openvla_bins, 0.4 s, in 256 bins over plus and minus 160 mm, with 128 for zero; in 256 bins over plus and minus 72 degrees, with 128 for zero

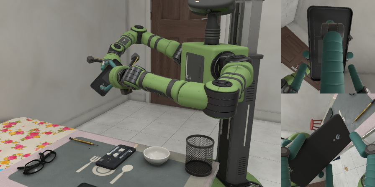R -139 -58 1082, -8 60 -80, -73 51 45, 86. L -119 -66 1061, -45 -7 89, -88 -14 -46, 98. Camera 446, 0 -96 -27

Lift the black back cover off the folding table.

128 128 128 128 128 128 210 137 138 93 119 130 125 246
